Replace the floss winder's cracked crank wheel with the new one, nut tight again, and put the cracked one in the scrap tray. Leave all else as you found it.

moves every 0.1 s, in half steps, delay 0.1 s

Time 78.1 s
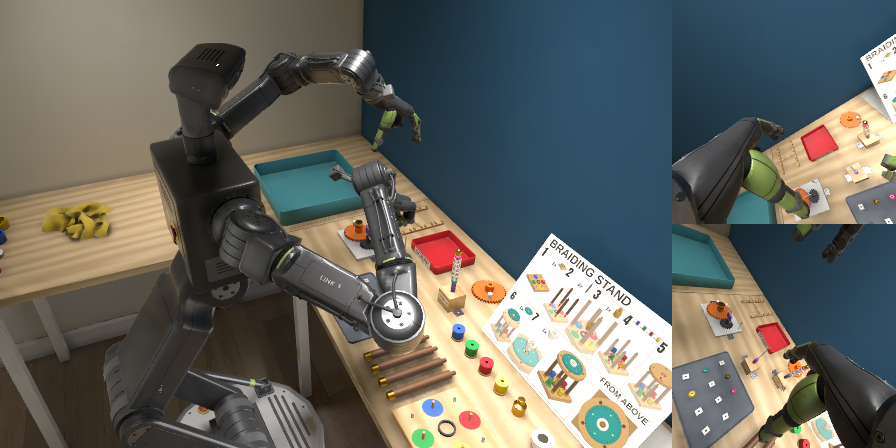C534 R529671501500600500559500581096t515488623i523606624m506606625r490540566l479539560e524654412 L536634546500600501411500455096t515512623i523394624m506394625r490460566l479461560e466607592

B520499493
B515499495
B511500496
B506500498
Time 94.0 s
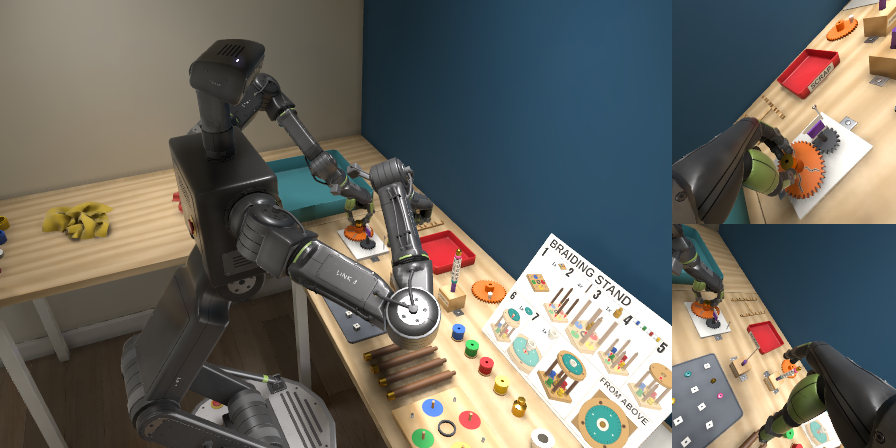C534 R535671503500600500561500580096t515488623i523606624m506606625r490540566l479539560e529654413 L513723591500600500401500484017t515470624i523437625m506437625r490460564l479461558e440633629

L500498500500474500500r500500497
L502500500500426502500r500500497l500500498
L502500500502392502500t501487496m500505498r500500497l500500498e574528472
L500500500502380500500t501485495i499505498m500505498r500500497l500500498
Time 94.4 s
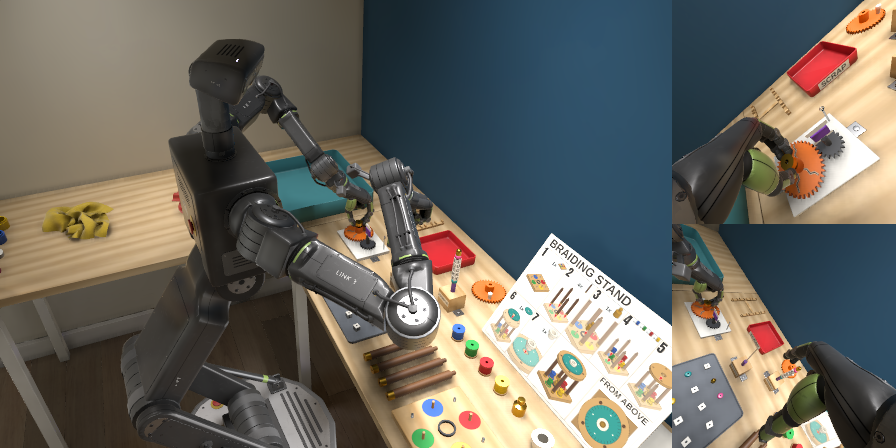C534 R535671503500600500561500580096t515488623i523606624m506606625r490540566l479539560e529654413 L513723591499600499413499451018t515470624i523438625m506437624r490460561l479461555e447637626

L500500502502378500500t502483495m500506498l500499498
L500500502502378502500r500499498l500499498
L498498502502378502500t504483495
L496500502502380502500l500499499e561528449
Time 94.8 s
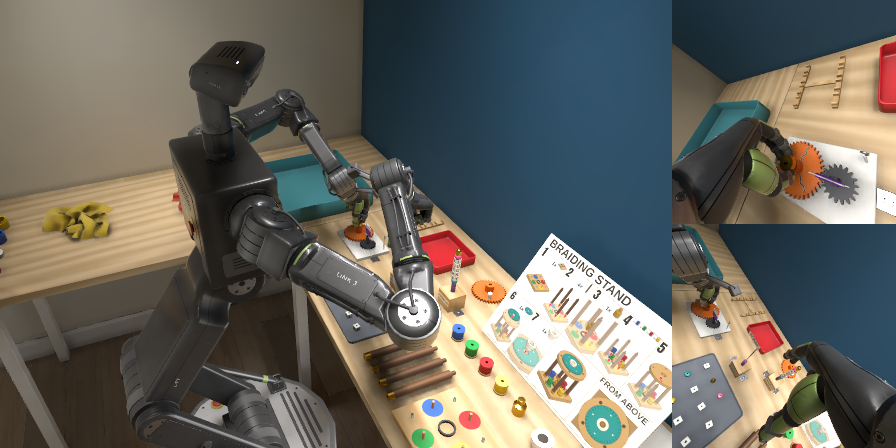C534 R536671502500600500561500580096t515488623i523606624m506606625r490540566l479539560e529654414 L514723591500600499483499402017t513470624i523439624m506437625r490459558l479460552e464645617

L496500502502380502500r499499499l500499499e557502449
L496500502502380502500e551488453
L498500502502378502500e538494462
L496498502502378502500t504484495m499507497r500498499e519506477
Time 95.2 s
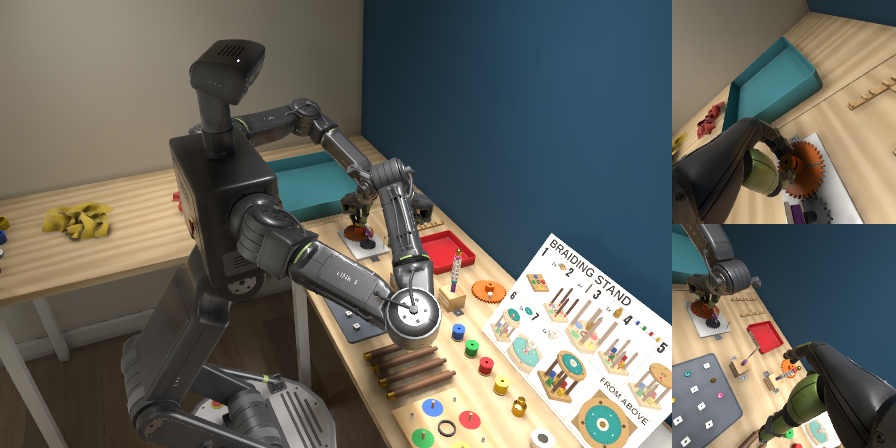C534 R536672502500600500561500580096t515488623i523606624m506606625r490540566l479539560e529655414 L514723591500600500565500424017t513469624i523438624m506437625r490459557l478459551e474645608

L496498502500378500500e513506487
L496500502500378500500
L496498502500378500500
L496498502500380500500
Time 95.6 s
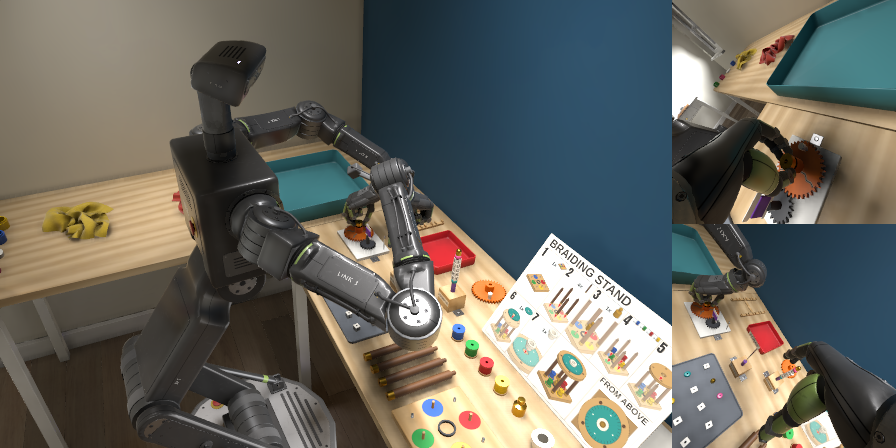C534 R536672502500600500561500580096t515488623i523606624m506606625r490540566l479539560e529654414 L514723591500600500600500502017t515469624i523437625m505437625r490457556l478459551e473648608

L496500500500378502500
L496500500500378502500
L496498500500378500500
L496498500500378500500
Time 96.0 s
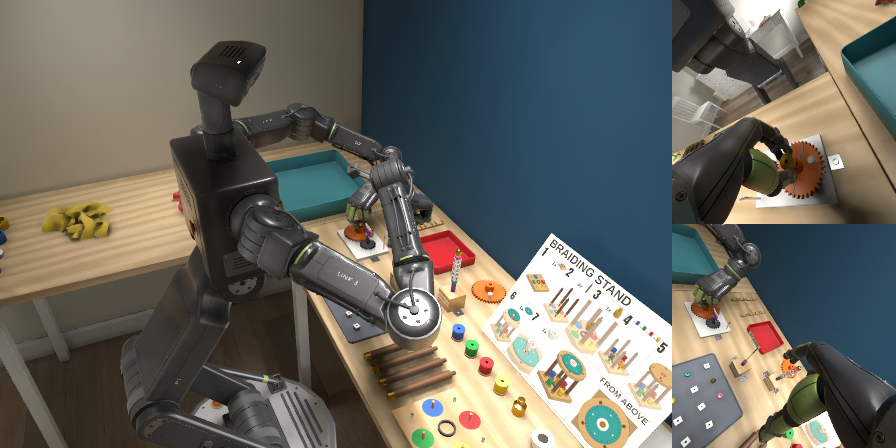C534 R536671503500600500561500580096t515488623i523606624m506606625r490540566l479539560e529654413 L514723591499600500561500579017t515469624i523437625m505437624r490457556l478459551e461650618

L496498498500406500500
L498498498498452500500
L498498498
hold
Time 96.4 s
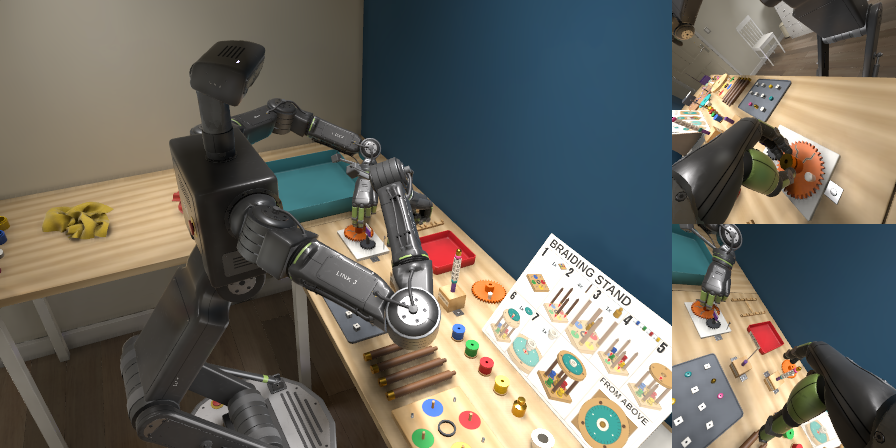C534 R535671503500600500561500580096t515488623i523606624m506606625r490540566l479539560e529654413 L514723591499600500512500599017t514469624i523437625m505437624r490457556l478459551e451650624

hold
L498496498t501492498i500503499m500503499
Lt499500500i500501500m500500501
L498494498500508500500t500502500i500498500m500498500
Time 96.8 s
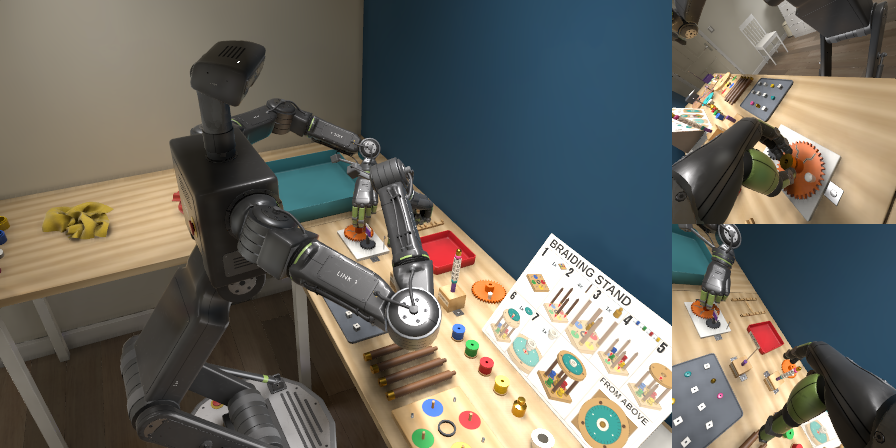C534 R535671503500600500561500580096t515488623i523606624m506606625r490540566l479539560e529654414 L514723591499600500512501599018t514470624i524437625m505437625r490457556l478459551e451650624

L498494498500524500500t500502500i500497500m500497500
L498496500500562498500m500498499
L498500500500598498500i500499500
L500498498500614500500i500501500
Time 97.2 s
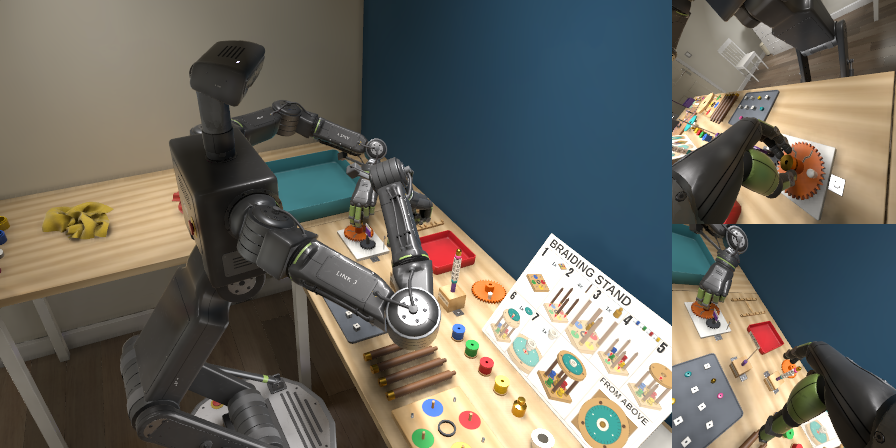C534 R535671503500600500561500580096t515488623i523606624m506606625r490540566l479539560e529654414 L513723591500600500552500585023t514472624i524434625m505434624r490457556l478459551e460651619

L498496498500618500500
L496494500500618500500t500501500i500499500m500499500r500501502l500501501
L496496502500618500500l500501503
L498498502500618500500l501501502
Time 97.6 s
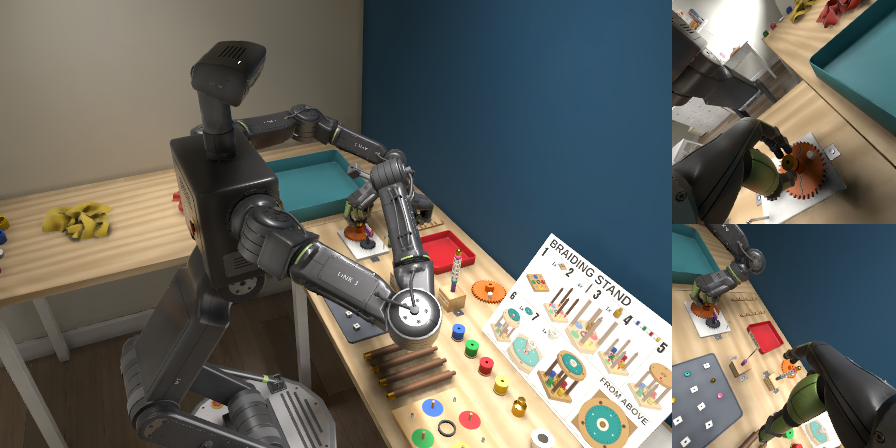C534 R536671502500600500561500580096t515488623i523606624m506606625r490540566l479539560e529654414 L513722591500600499599500516024t514473624i524434625m505434624r490458557l478460552e472649609

L498498502500618500500m501499501r500500503l501502502e519468481
L498498502500618500500t501501500i500499501r500500504l501502503
L498498500500616498500
L496500500500616498500
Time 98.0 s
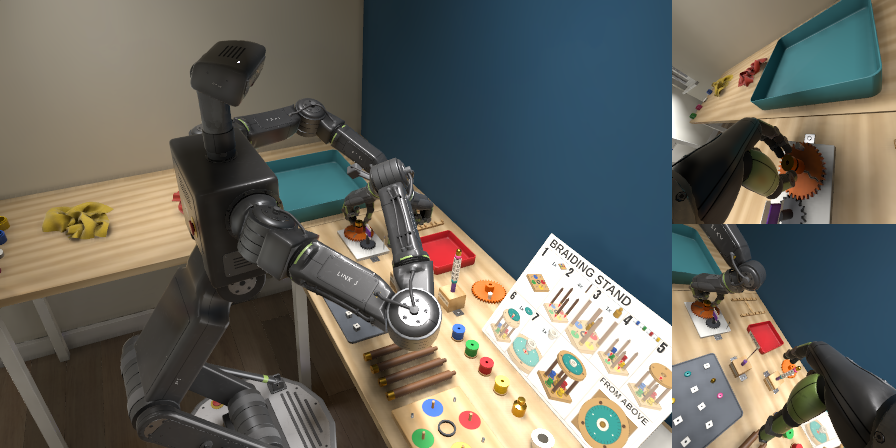C534 R536671502500600500561500580096t515488623i523606624m506606625r490540566l479539560e529654413 L514722591500600500575500434026t515474624i524433625m506432625r490458561l479462556e474642607

L496498502500616500500r500500502l500500502
L498498502498616500500
L498498502498616500500r500500502
L498498500498616500500l500500501
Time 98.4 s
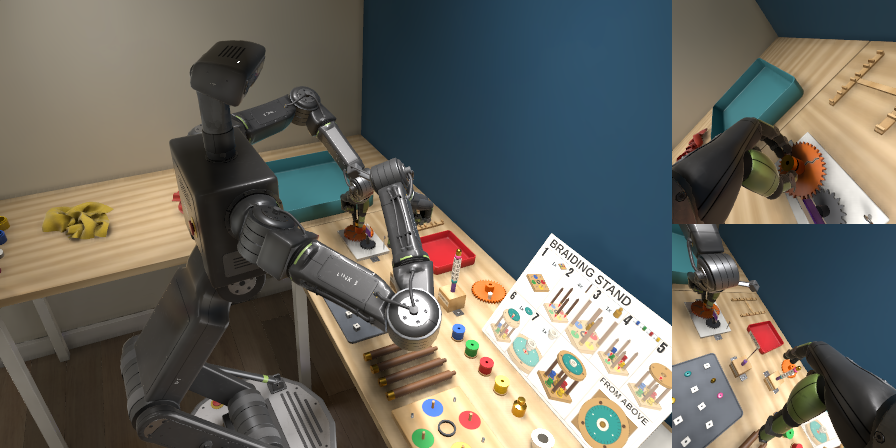C534 R536671502500600500561500580096t515488623i523606624m506606625r490540566l479539560e529654413 L513722591500600500499500400026t515474624i524433626m506432625r490458563l479462558e468635613

L498498500498616498500r500501501e433488550
L500500502498618498500r500501501l500499501e408508565
L500502502498618498500e392522566
L500502504500616498500r500501501l501499501
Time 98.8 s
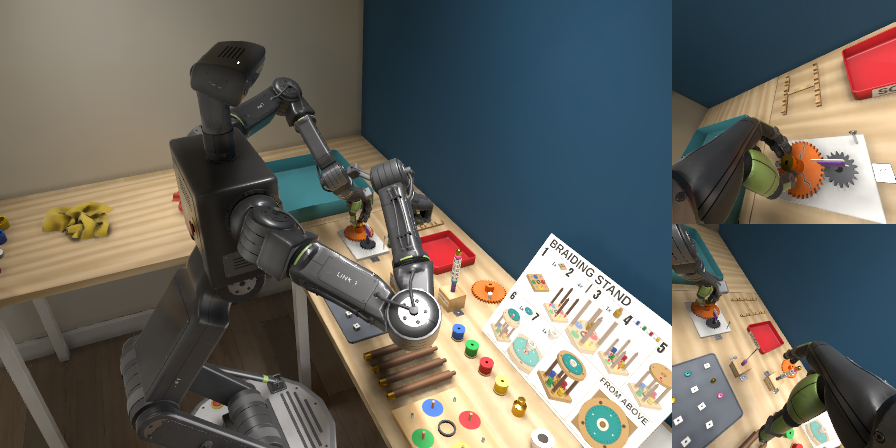C534 R536671502500600500561500580096t515488623i523606624m506606625r490540566l479539560e529654413 L514723591499600499422499437026t515474624i524433626m506432625r490459565l478461559e450635625

L498504504500608498500
L500498502498568496500r500501501
L500496502498524498500
L502498502
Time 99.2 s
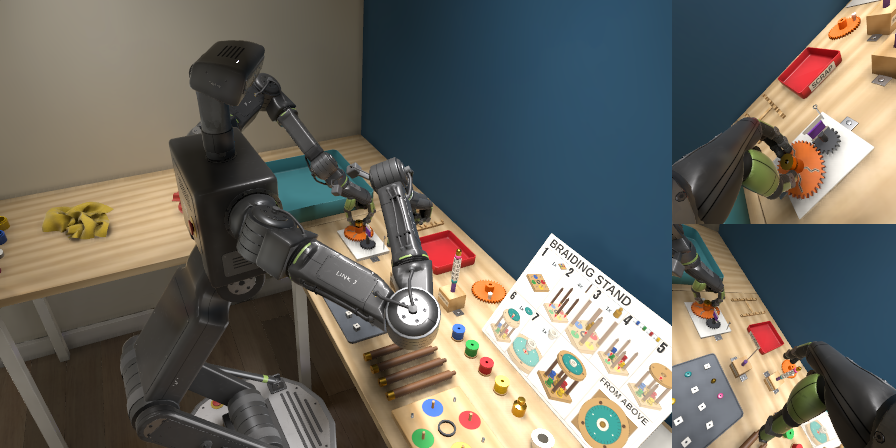C534 R535671503500600500561500580096t515488623i523606624m506606625r490540566l479539560e529654414 L513723592500600500401500484026t515474624i524433626m506432625r490460566l479461559e440633629

hold
Lt500496500i500506500m500505500
hold
Lt500501500i500505500m500505500
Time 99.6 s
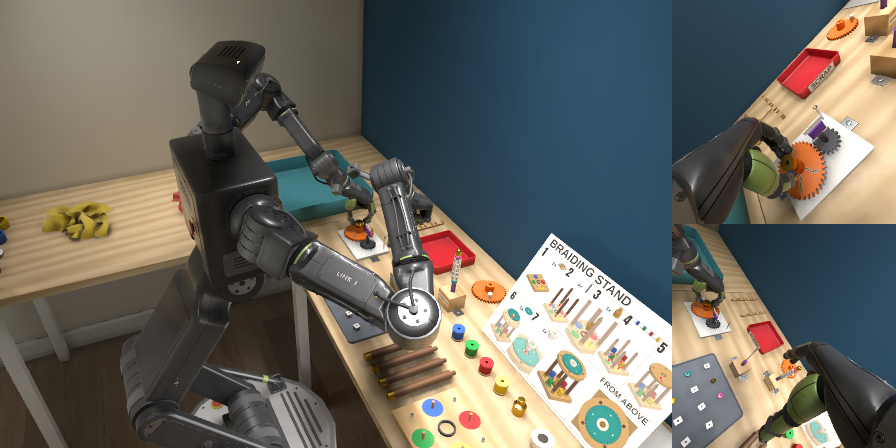C534 R535671503500600500561500580096t515488623i523606624m506606625r490540566l479539560e529654414 L514723592499600500401499484021t515472624i524437626m506436625r490460566l479461559e440633629

L498498500t500498499i500501499m500500499
Lt501491498i499504498m500502498r500499498l500500499
Lt501485496i499507497m500505497r500500497l500500497
L498498500500492500500t501484496i499508498r500500497
L500498500500450500500i499509498m500505499r500500497l501500497
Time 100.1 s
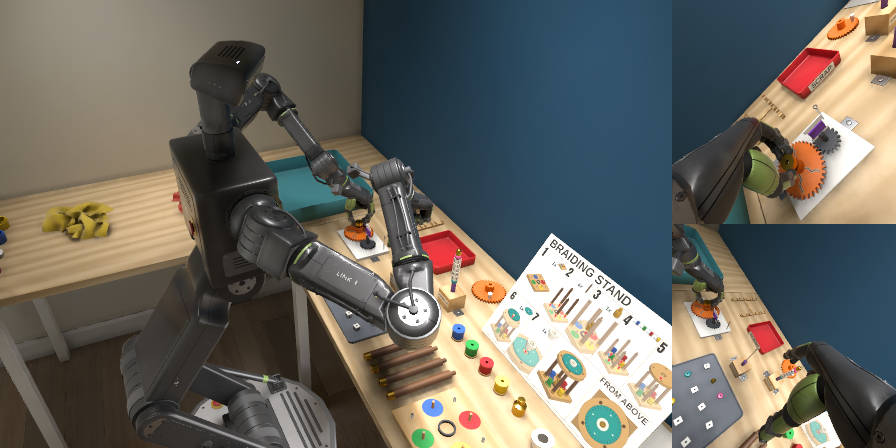C534 R535671503500600500561500580096t515488623i523606624m506606625r490540566l479539560e529654414 L514723592499600500401499483017t515470624i524438625m506440623r490460564l479461557e440633629

L500500498500406500500r500500497
L500500500502384500500t503485496i498509497r500500497l501499498e580536466
L500500500502380500500i498508497r500500497l500500498
L500500500502380500500l500500498
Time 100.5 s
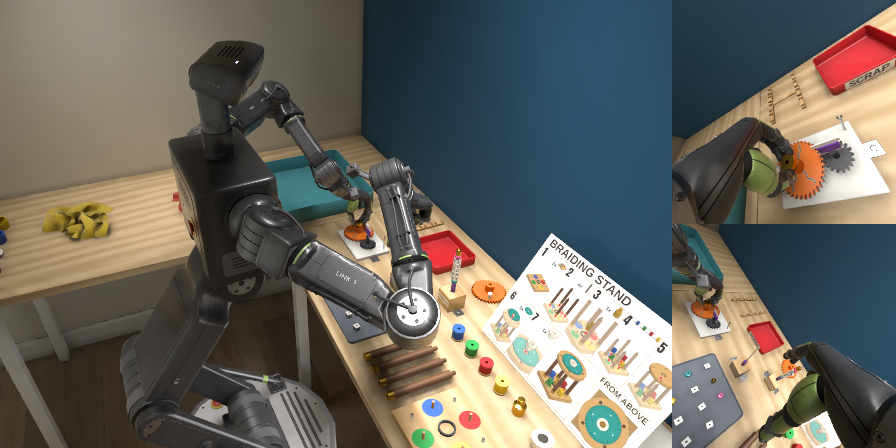C534 R535671503500600500561500580096t515488623i523606624m506606625r490540566l479539560e529655414 L513723592500600499433499425016t513471624i524439625m506440624r490460560l479460555e454640623

L500500500502380500500t505483495r500499497l500500498e575536448
L500500500502378502500
L498500500502378502500e563510447
L498500500502378502500t506483495i499507498r499499499l500499499e557492449
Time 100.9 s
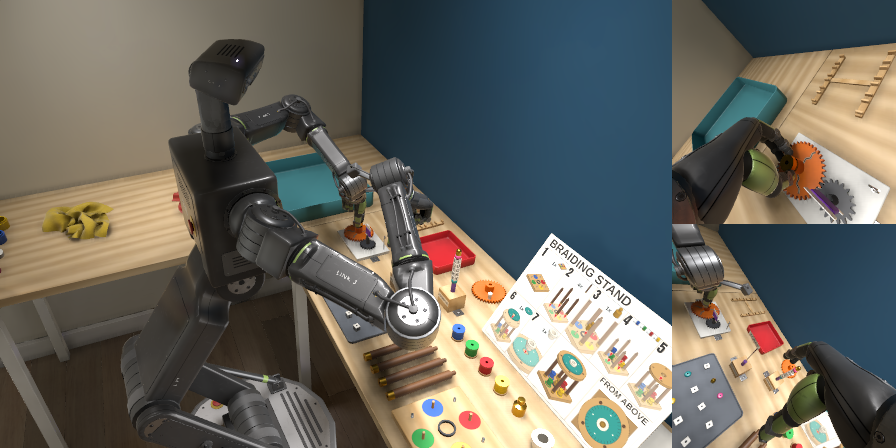C534 R535671502500600500561500580096t515488623i523606624m506606625r490540566l479539560e529654414 L513723591500600499516499401016t513470624i523439625m506440624r491459557l479460552e468646613

L500498500502378502500e544488456
L500500502500378500500
L500500502500380500500t506485495m499505497r500498499l500499499e515510483
L500500502500380500500
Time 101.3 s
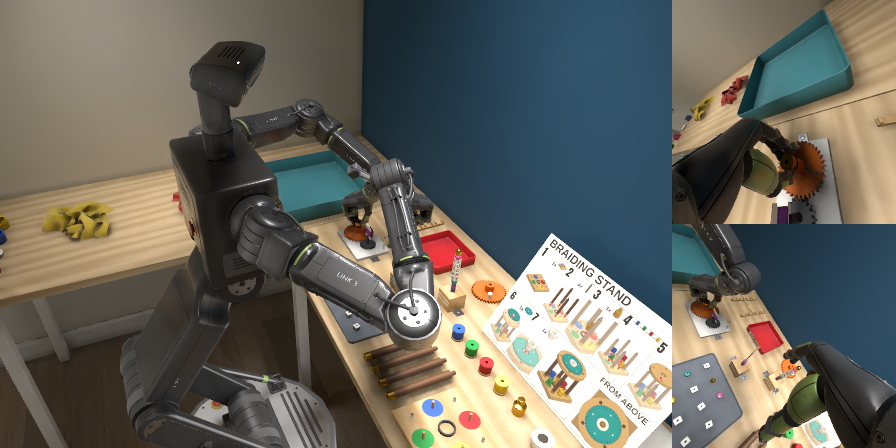C534 R536672502500600500561500579096t515488623i523606624m506606625r490540566l479539560e529655414 L513723591500600500586500450016t513470624i524438625m506439624r490458556l478459552e474646607

L500500502502378500500e494518506
L498500504500378500500
L498498504500378500500
L498498504500378500500t505486496i498510496m500505498
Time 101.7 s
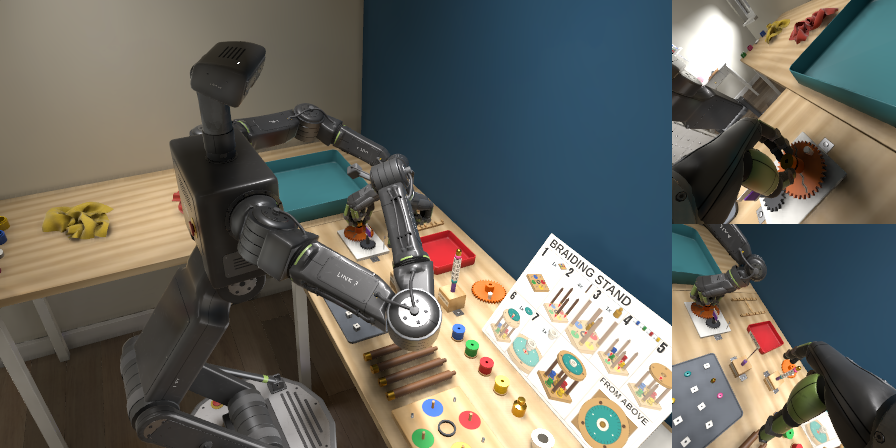C534 R536671502500600500561500580096t515488623i523606624m506606625r490540566l479539560e529655414 L514723591500600500594500535016t514469623i524438626m506440623r490457556l478458551e470650611

L498500504500378500500
L498498502500378500500
L498498502500388500500
L498498502500428500500
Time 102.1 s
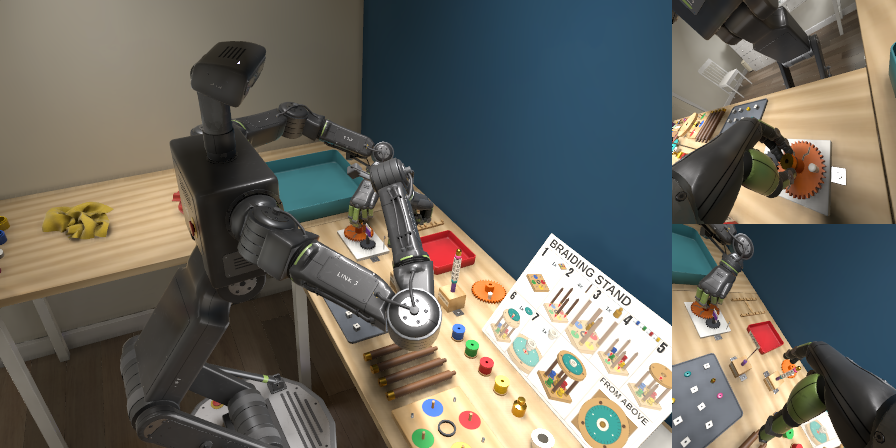C534 R536671502500600500561500580096t515488623i523606624m506606625r490540566l479539560e529655414 L514723591500600500533500595016t515470623i524438625m506440623r490457556l478458551e454651623

L498498502498472498500
hold
hold
L498496500t503489497i499507498m500504499
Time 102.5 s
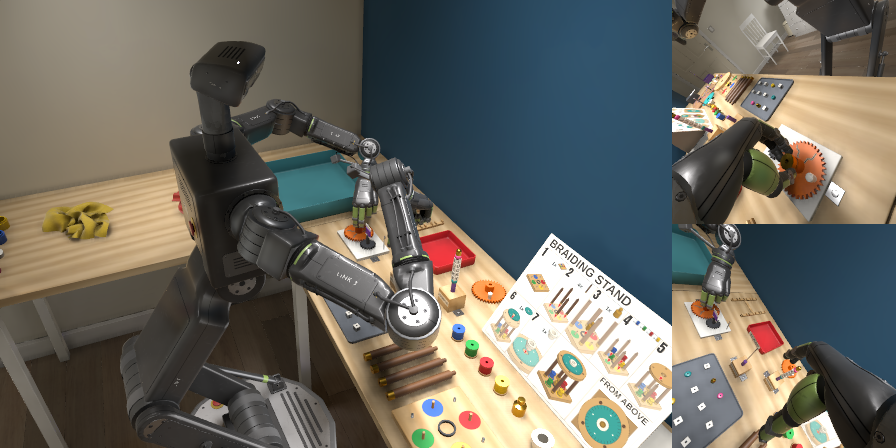C534 R536671502500600500561500580096t515488623i523606624m506606625r490540566l479539560e529655414 L514723591500600500512500599016t515470623i524438625m506440623r490457556l478458551e451651624

L496496502500500500500t501496499i500503499m500501499
L496494502500508500500t500501500i500499500m500499500
L496494502500524500500t500503500i500497500m500497500
L498496500500562500500
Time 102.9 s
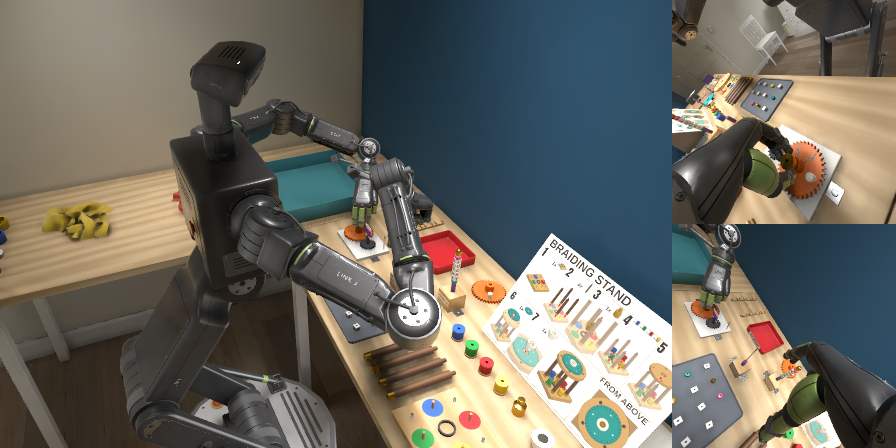C534 R536671503500600500561500580096t515488623i523606624m506606625r490540566l479539560e529655414 L514723591500600499516501599019t515471624i524436625m506438624r490457556l478458551e452651623

L498498500500598498500
L498498500500614498500
L498496500502616500500
L498494500502618500500
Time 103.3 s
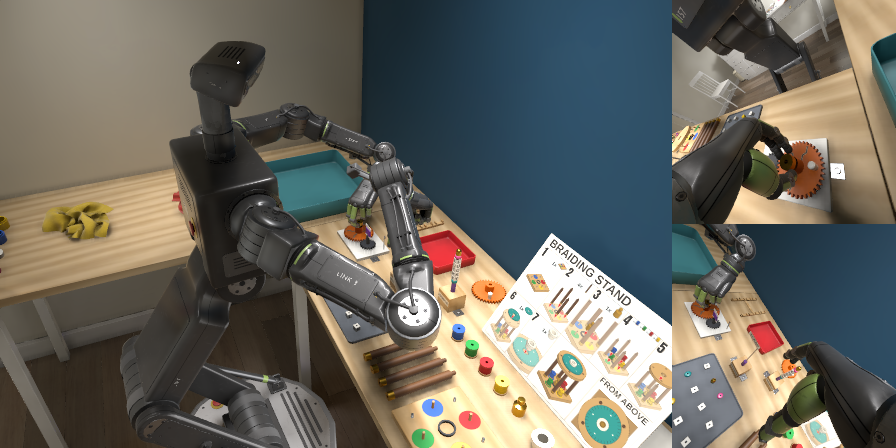C534 R536671503500600500561500580096t515488623i523606624m506606625r490540566l479539560e529655414 L514723591501600499576500565023t515473623i524434625m506436624r490457556l478458551e467651613

L498496500500618500500
L498498500500618500500m500501499e534476468
L498498500500616498500
L498498500500616498500
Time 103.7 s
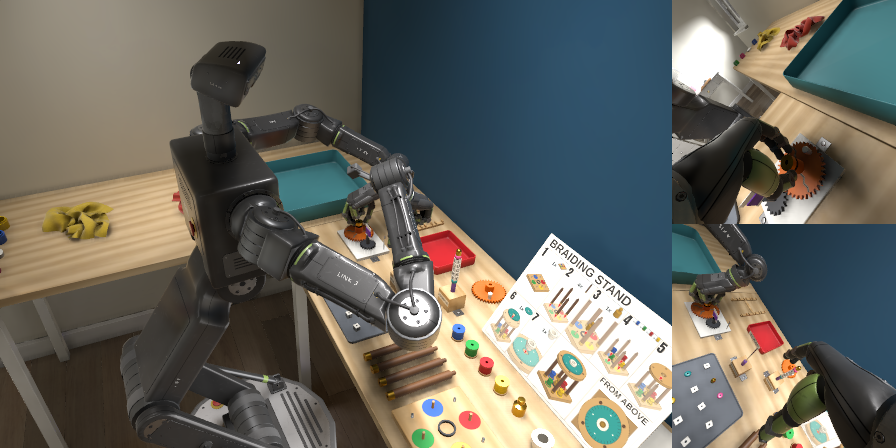C534 R536671502500600500561500580096t515488623i523606624m506606625r490540566l479539560e529654414 L514722591500600500598500483023t515473623i524434625m506436623r490457556l478458551e474646607

L498500502500616500500
L498498502500616500500
L498498500498616500500
L498498500498616500500e475458525
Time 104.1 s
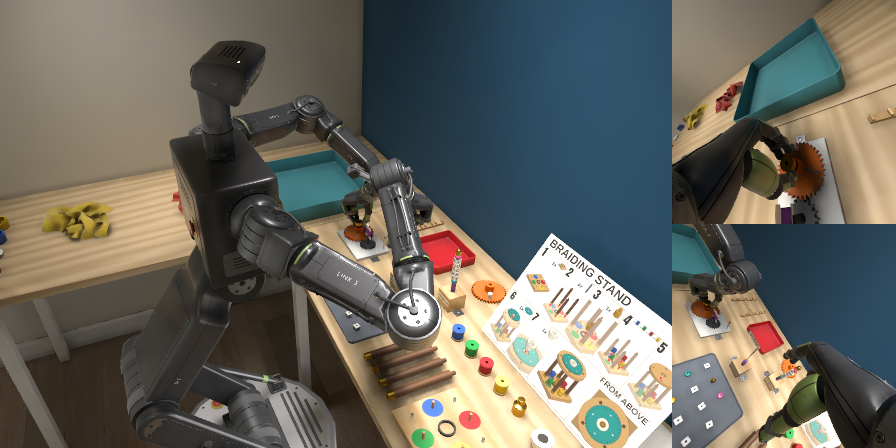C534 R536671502500600500561500580096t515488623i523606624m506606625r490540566l479539560e529654413 L514722591500600500550500414023t515473624i524434625m506436623r490457556l478458551e472639610

L498498502500616498500
L498498500500616498500e447474545
L498500500498616500500e429492556
L498500502498616500500i500499500m500499501e410506563
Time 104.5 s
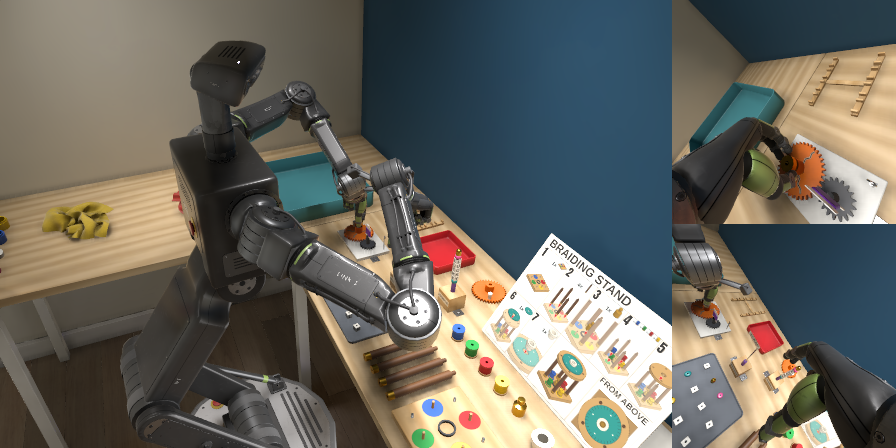C534 R536671502500600500561500580096t515488623i523606624m506606625r490540566l479539560e529654414 L514722591500600500467500406023t515473624i524434625m506436623r490457556l478458551e461633618

L498502502498616498500e394518564
L500502502500616496500
L500502502500608496500
L500498502500568498500m500499500r500501502l500501501
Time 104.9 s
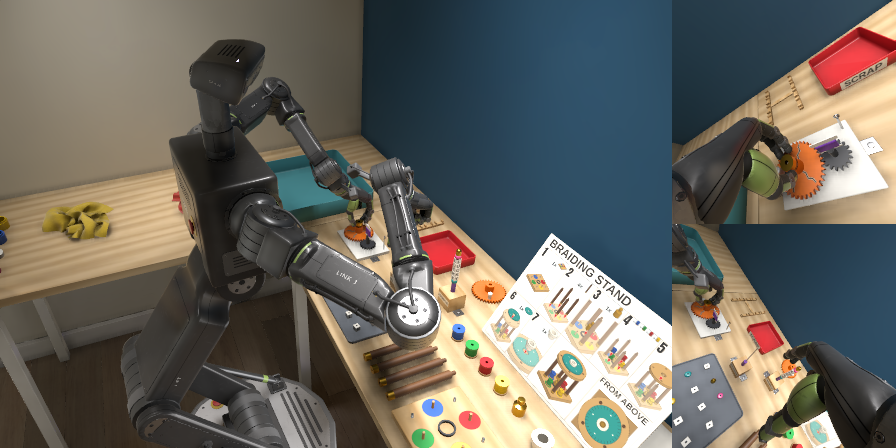C534 R535671503500600500561500580096t515488623i523606624m506606625r490540566l479539560e529654413 L514723591499600500407500464024t515473624i524433625m506436624r490457556l478458551e442634628

L500498502498524498500m500498500r500503503l501503503
Lt500500501r500503503
Lm500499501r500502503l501501502
Lr500500502l500500501
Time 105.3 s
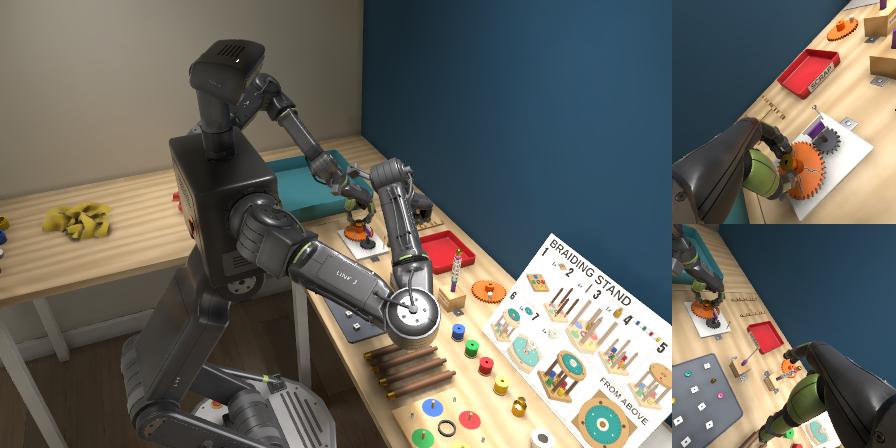C534 R536671503500600500561500580096t515488623i523606624m506606625r490540566l479539560e529654413 L514723591500600500401500484025t515474624i524433625m506434624r490460559l479461553e440633629

Ll500500501
L500498502500500500500r500499501
Lt500500499r500499501l500499501
hold
hold
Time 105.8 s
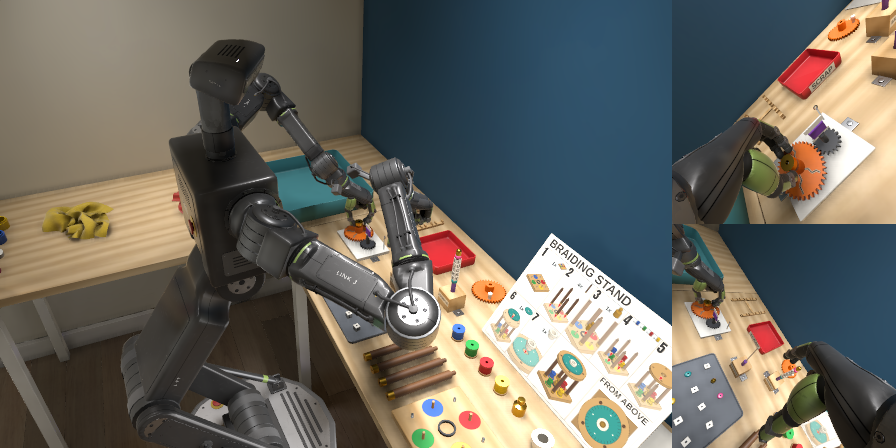C534 R535671503500600500561500580096t515488623i523606624m506606625r490540566l479539560e529654413 L514723592500600499401500484026t515475624i524433625m506434625r490459561l478460555e440633629

Lt500499500
hold
Lt500501500i500505500m501504500r500501505l501501504
Lt500501500
Li500505500m500504500
Lt500496500i499500500m499500500
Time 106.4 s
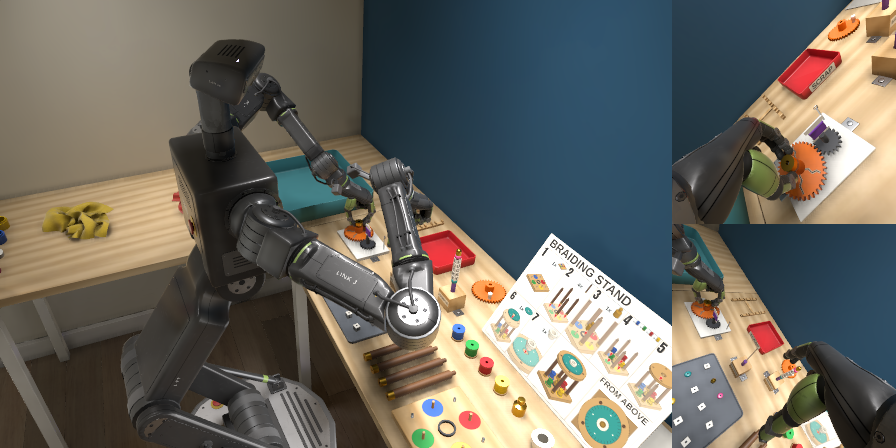C534 R535671503500600500561500580096t515488623i523606624m506606625r490540566l479539560e529654413 L514723592500600500401500484023t515476624i524438625m506438625r490460566l479461559e440633629

Lt501490498i499502499m500502499r500500498l500499499
Lt500498500i500501500m500502500r499500500l500500501
Lt500495499i500503499m500503499r500500499l500499500
Lt501489497i499506498m500504498r500499498l500500498
Lt501483495i499508497m500506497r500500497
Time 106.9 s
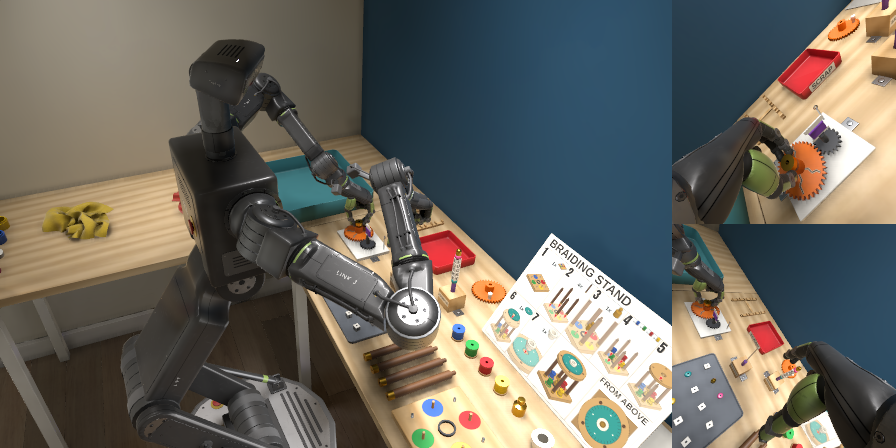C534 R535671503500600500561500580096t515488623i523606624m506606625r490540566l479539560e529654413 L514723592500600500401500484019t515473624i524439625m506440624r490460565l479460559e440633629

Lr500500497l501500497
L498498498502474500500t502484496i499508498r500500497
L498498498502426500500r500500497l501499498
L498496496500392500500r500500497l500500498
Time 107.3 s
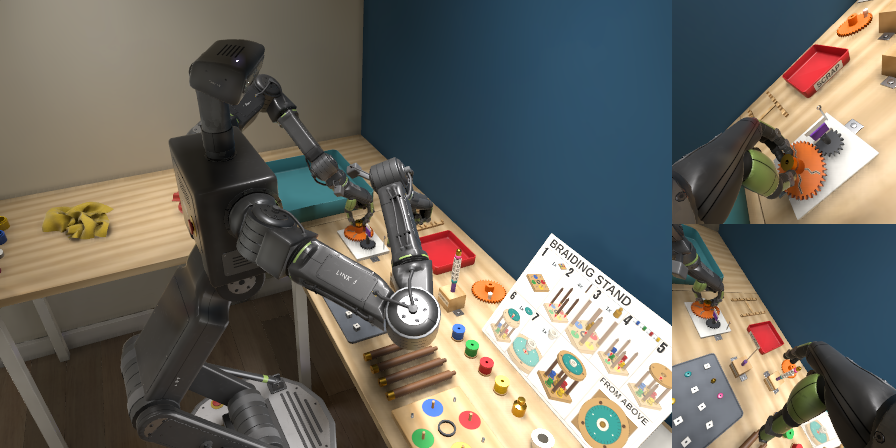C534 R535671503500600500561500580096t515488623i523606624m506606625r490540566l479539560e529654413 L514723592500600500408500460017t514472624i524440625m506440624r490460561l479460555e443636628

L498498496500382500500l500500498e584528458
L498498498502380502500t504484496m499506498r500499497l500500498
L498496498502378502500
L498498498502380502500l500499498
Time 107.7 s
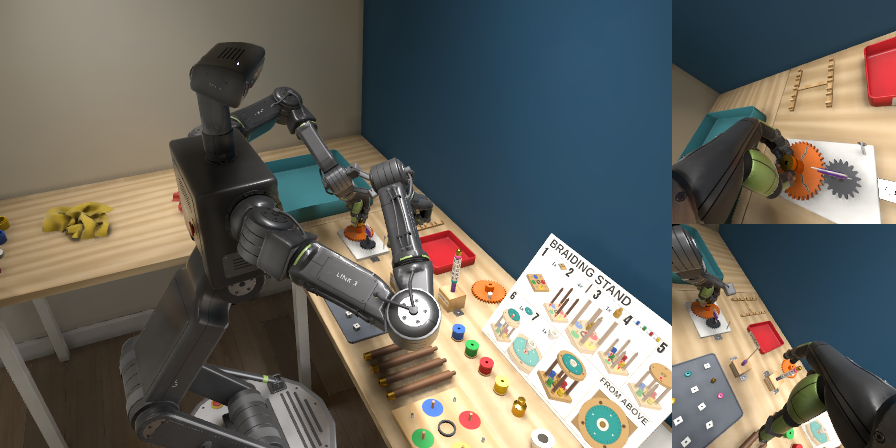C534 R536671502500600500561500580096t515488623i523606624m506606625r490540566l479539560e529655414 L513723591500600500472500404017t513472624i524440625m506440624r490459558l479460553e460643619

L498498498502380500500e559528451
L498498498502380500500t505485496r499499499e557500449
L498498498500380502500e551484453
L498498500500380500500e536494464
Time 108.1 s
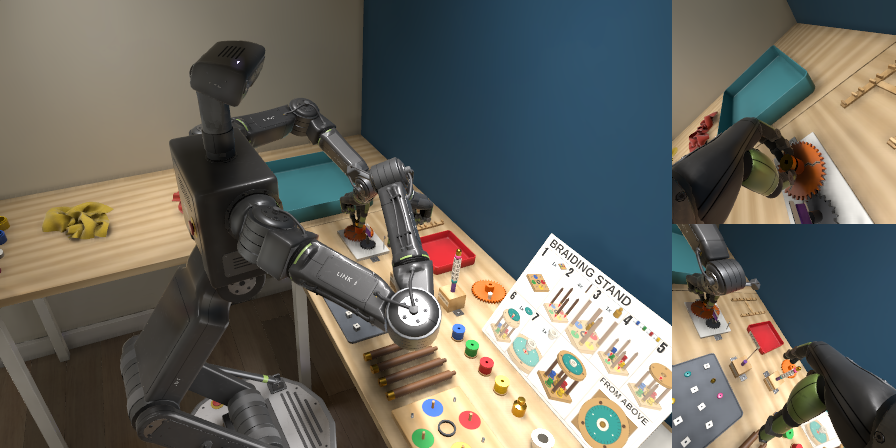C534 R536671502500600500561500580096t515488623i523606624m506606625r490540566l479539560e529655414 L513723591500600500556500417017t514471624i524440625m506440624r490458557l478459551e472645609

L498498500500378500500i498508497r500499499l500499499e523504475
L500498500500378500500
L500498500500378500500
L498498502500380500500e481522517
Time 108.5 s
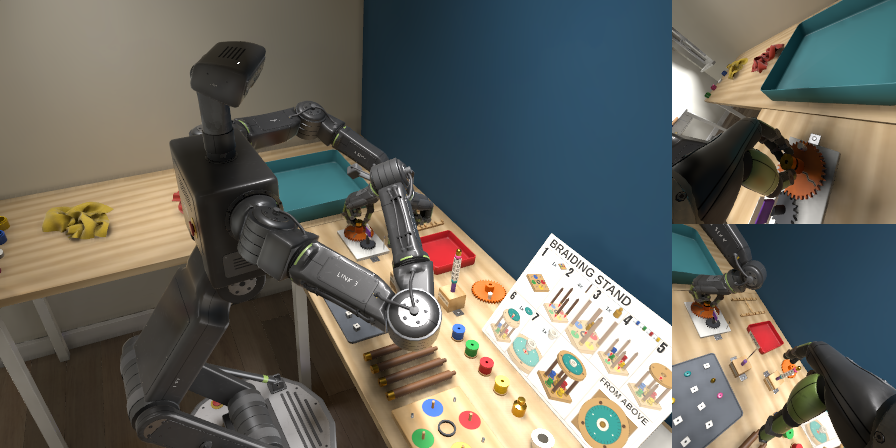C534 R536671502500600500561500580096t515488623i523606624m506606625r490540566l479539560e529655414 L513723591500600501600500491017t514471624i524439625m505440625r490457556l478458551e474648607

L498498502500380498500
L498498502500380498500
L498498502500380500500
L498498502500380500500
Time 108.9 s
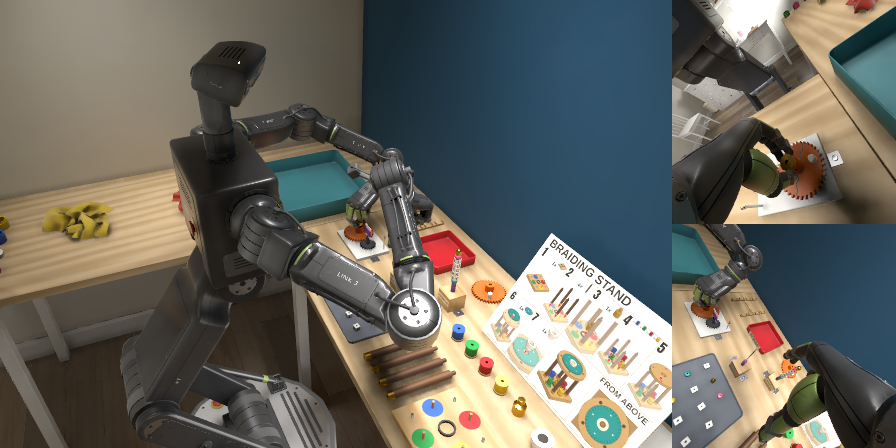C534 R536671502500600500561500580096t515488623i523606624m506606625r490540566l479539560e529654414 L514723591500600501570500571017t515471624i524439625m505440625r490457556l478458551e465651615

L498498502500380498500
L498496502498406498500
L498496502498452500500
Lt505486496i498510497
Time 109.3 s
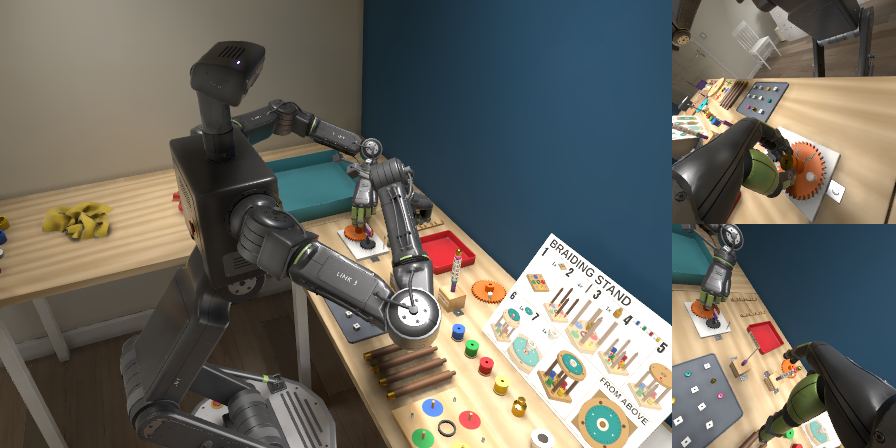C534 R535671503500600500561500580096t515488623i523606624m506606625r490540566l479539560e529654413 L514723591499600500513500599016t515471624i524439625m505439625r490457556l478458551e451651624

hold
hold
L496496500t502493498i499505498m500503499
L496494500500502498500t499500500i500500499m500499500
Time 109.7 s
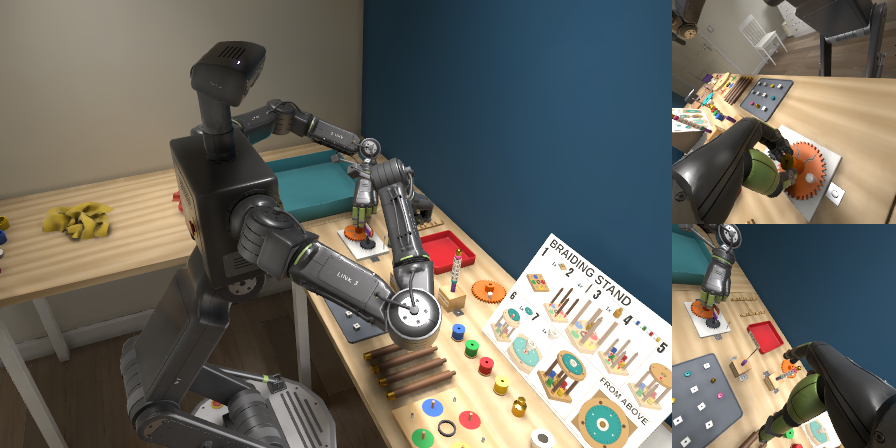C534 R536671502500600500561500580096t515488623i523606624m506606625r490540566l479539560e529654414 L514723591499600500512500599017t516471624i524439625m505440625r490457556l478458551e451651624

L496494502500510498500t499502500i500498500m500498500
L498494502500524500500t499504500i500496500m500496500
L498496500500562500500
L498500498500598500500t500501500
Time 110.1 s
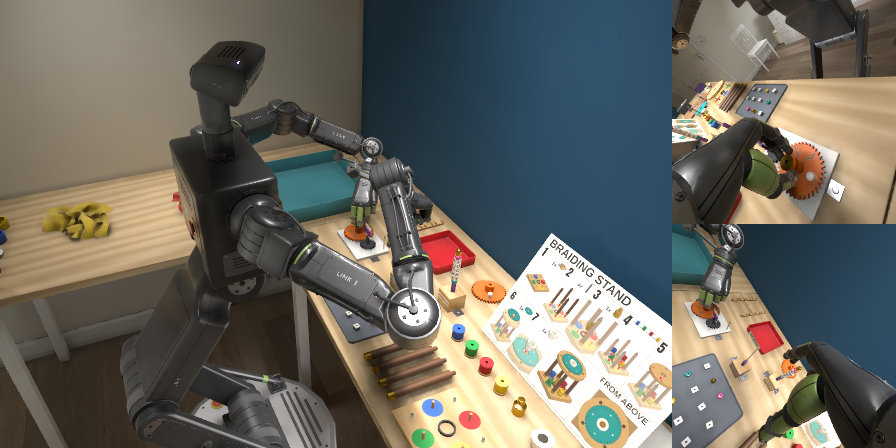C534 R535671503500600500561500580096t515488623i523606624m506606625r490540566l479539560e529654414 L513722591500600500535500594025t515475624i524435625m505435625r490457556l478458551e456651621

L500498498500614500500i500497500m500498500r500500501l500500501
L500496498500618500500r500500503l500502504
L498494498500618500500m501498500r500501504l501503504
L496496500500618500500r500502506l501501503
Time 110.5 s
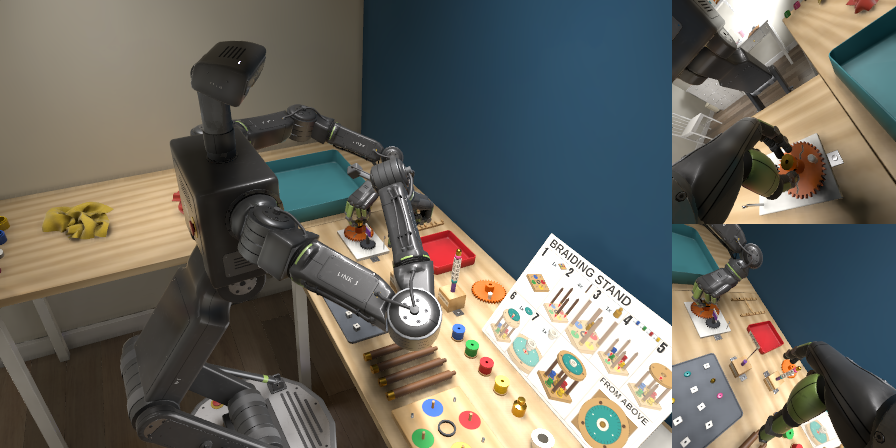C534 R536672502500600500561500580096t515488623i523606624m506606625r490540566l479539560e529654414 L514722591500600500594500535027t515474624i524433625m506433625r490458559l478460554e470650611

L496498500500616500500r500500504e532472470
L498498500500616500500r500499504l500500502
L498498502500618500500r500500502
L498500500500618500500r500500502l500500502
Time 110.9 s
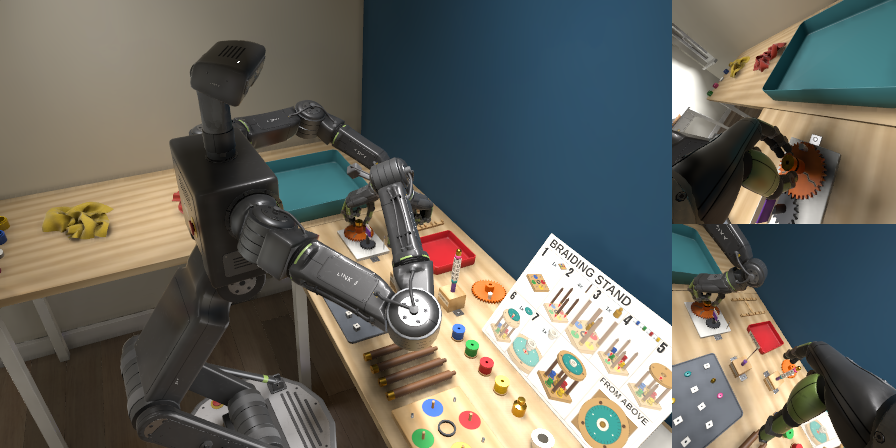C534 R536671502500600500561500580096t515488623i523606624m506606625r490540566l479539560e529654413 L513722591500600500587500451027t515474624i524432625m506433625r490458564l478460556e474644607

L498498502500616500500r500501501
L498498502498616500500r500501501l501500502
L498498500498616500500r500501501
L498498500500614498500
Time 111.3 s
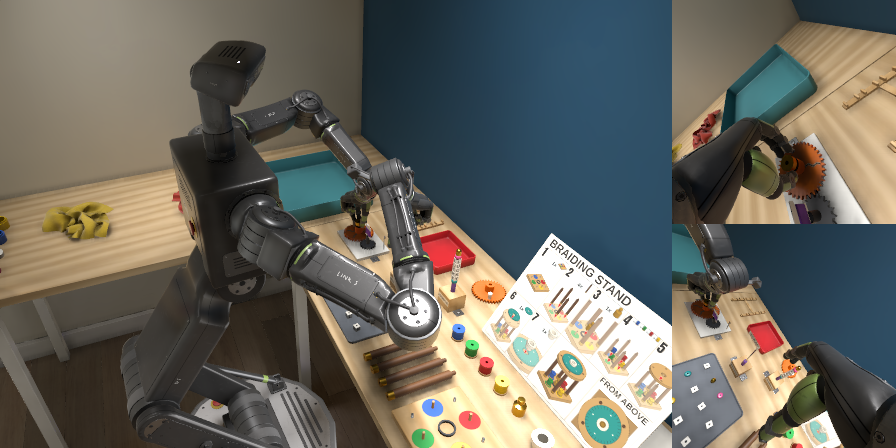C534 R536671502500600500561500580096t515488623i523606624m506606625r490540566l479539560e529654413 L514722591500600500519500402027t515474624i524432625m506433625r490460565l479460558e470637611

L498498500500616498500r500500501l500501501
L498498500498618500500e431488552
L498500500498616500500l500500501e408508565
L498502502498616498500e390526566
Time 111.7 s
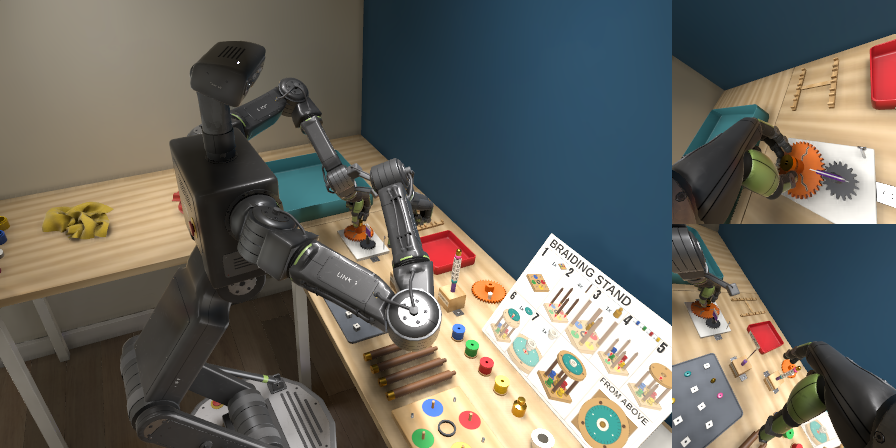C534 R536672502500600500561500580096t515488623i523606624m506606625r490540566l479539560e529655414 L514722591499600500438499422027t515474624i524432625m506433625r490460566l478461559e456634622

L498502504500618498500
L498502504500608498500
L502498502498568498500
L502498502498524498500
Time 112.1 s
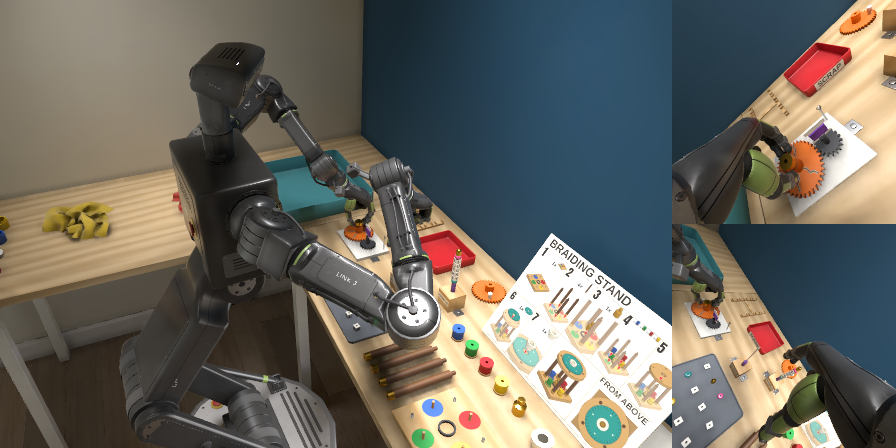C534 R535671503500600500561500580096t515488623i523606624m506606625r490540566l479539560e529655414 L513723591500600501401500483027t515474624i524432625m506433625r490460566l479461560e440633629

hold
hold
Lt500496500i500504500m500504500
hold
